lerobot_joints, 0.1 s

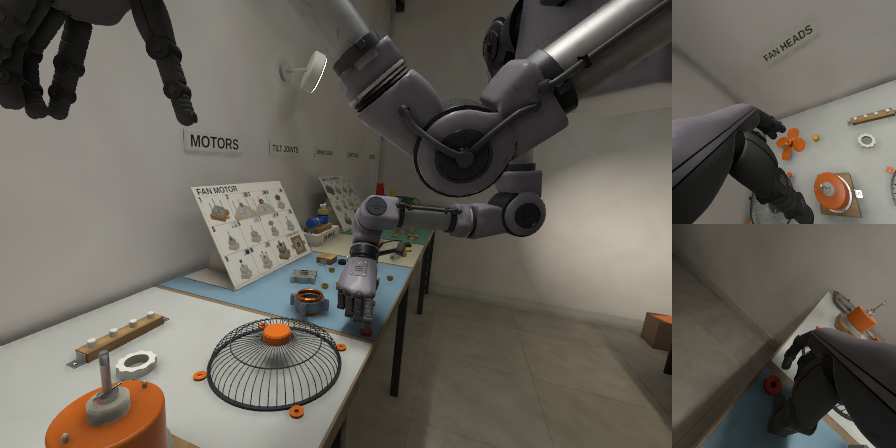R joints -13 -2 106 34 -84 -77, 316 -157 20, 0 0 -100, 25 97 0, 22, tips 16 21 109, 23 72 110, 5 43 74, -11 40 66, -27 38 60. L joints 40 -20 98 -20 -101 -3, 602 158 394, 0 0 -100, -100 0 0, 96, tips 15 12 123, 26 -105 124, 5 -106 125, -16 -106 122, -40 -102 103. Torso joints 605. Base. Camera 422 463 360, -6 -98 -20, -100 5 5
{"right_j1.pos": -12.7, "right_j2.pos": -2.1, "right_j3.pos": 105.8, "right_j4.pos": 34.1, "right_j5.pos": -84.3, "right_j6.pos": -77.1, "right_grip.pos": 23, "right_thumb_x.pos": 15.5, "right_thumb_y.pos": 20.9, "right_thumb_z.pos": 108.6, "right_index_x.pos": 23.2, "right_index_y.pos": 71.7, "right_index_z.pos": 109.7, "right_middle_x.pos": 5.0, "right_middle_y.pos": 43.5, "right_middle_z.pos": 74.2, "right_ring_x.pos": -11.3, "right_ring_y.pos": 40.1, "right_ring_z.pos": 66.1, "right_little_x.pos": -27.1, "right_little_y.pos": 37.7, "right_little_z.pos": 59.8, "left_j1.pos": 40.4, "left_j2.pos": -20.0, "left_j3.pos": 98.1, "left_j4.pos": -20.4, "left_j5.pos": -101.0, "left_j6.pos": -2.8, "left_grip.pos": 100, "left_thumb_x.pos": 15.0, "left_thumb_y.pos": 12.0, "left_thumb_z.pos": 123.1, "left_index_x.pos": 25.9, "left_index_y.pos": -105.4, "left_index_z.pos": 124.4, "left_middle_x.pos": 5.0, "left_middle_y.pos": -106.2, "left_middle_z.pos": 125.3, "left_ring_x.pos": -16.1, "left_ring_y.pos": -106.4, "left_ring_z.pos": 121.7, "left_little_x.pos": -39.7, "left_little_y.pos": -102.0, "left_little_z.pos": 103.2, "t1.pos": 604.8, "forward.pos": 0.0, "left.pos": 0.0, "turn_left.pos": 0.0}

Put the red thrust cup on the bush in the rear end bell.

{"right_j1.pos": -12.8, "right_j2.pos": -2.8, "right_j3.pos": 103.2, "right_j4.pos": 33.6, "right_j5.pos": -82.1, "right_j6.pos": -78.7, "right_grip.pos": 23, "right_thumb_x.pos": 15.6, "right_thumb_y.pos": 20.6, "right_thumb_z.pos": 108.7, "right_index_x.pos": 23.1, "right_index_y.pos": 71.5, "right_index_z.pos": 110.0, "right_middle_x.pos": 5.0, "right_middle_y.pos": 43.5, "right_middle_z.pos": 74.3, "right_ring_x.pos": -11.4, "right_ring_y.pos": 40.4, "right_ring_z.pos": 65.9, "right_little_x.pos": -27.1, "right_little_y.pos": 37.7, "right_little_z.pos": 59.9, "left_j1.pos": 40.4, "left_j2.pos": -20.0, "left_j3.pos": 98.1, "left_j4.pos": -20.4, "left_j5.pos": -101.0, "left_j6.pos": -2.8, "left_grip.pos": 100, "left_thumb_x.pos": 15.0, "left_thumb_y.pos": 11.9, "left_thumb_z.pos": 123.1, "left_index_x.pos": 25.9, "left_index_y.pos": -105.4, "left_index_z.pos": 124.4, "left_middle_x.pos": 5.0, "left_middle_y.pos": -106.2, "left_middle_z.pos": 125.3, "left_ring_x.pos": -16.1, "left_ring_y.pos": -106.4, "left_ring_z.pos": 121.7, "left_little_x.pos": -39.7, "left_little_y.pos": -102.0, "left_little_z.pos": 103.2, "t1.pos": 604.8, "forward.pos": 0.0, "left.pos": 0.1, "turn_left.pos": 0.0}
